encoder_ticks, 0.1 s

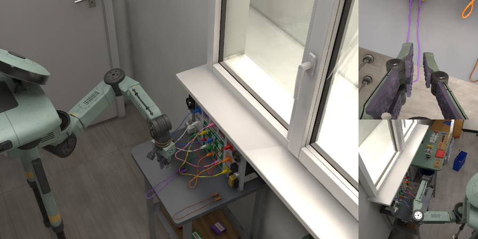R joints -25 101 80 119 -100 -95 -109, 583 -235 888, 8 3 -100, 25 -97 0, 13. Torso joints 611. Base. Camera -63 -1390 2361, 39 63 -68, 84 -54 -1
1759,3198,2960,3399,911,968,807,13,611,0,0,2048

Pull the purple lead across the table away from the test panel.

1760,3161,2984,3410,907,988,771,13,611,0,0,2048
